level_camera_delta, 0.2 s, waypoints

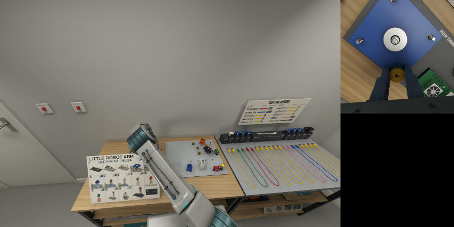R -189 788 618, 0 100 0, -65 0 -76, 23. Base. Camera 858, 0 57 82, 100 0 0

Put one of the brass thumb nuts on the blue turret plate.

R501500500500507500477 B500500500
